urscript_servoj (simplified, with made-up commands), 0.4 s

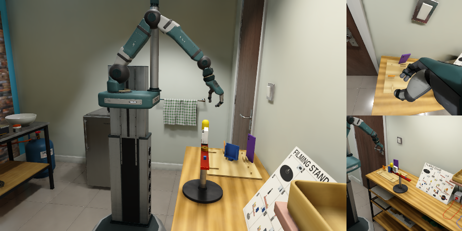R joints -95 27 107 25 43, -20 537 321, -40 -15 -90, 47 81 -35, 34, tips 16 22 124, 24 71 125, 7 71 125. Torso joints 836. Base. Camera 1243 458 511, -97 -12 -21, -13 99 2
servoj([-1.6579, 0.4746, 1.8620, 0.4304, 0.7463])
rq_move(165)
set_thumb([0.016, 0.022, 0.124])
set_index([0.024, 0.071, 0.125])
set_middle([0.007, 0.071, 0.125])
set_torso([0.836])
set_base([0.000, 0.000, 0.0000])

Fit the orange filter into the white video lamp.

servoj([-1.6667, 0.6124, 1.8383, 0.2290, 0.5677])
rq_move(182)
set_thumb([0.016, 0.026, 0.124])
set_index([0.024, 0.067, 0.125])
set_middle([0.007, 0.068, 0.125])
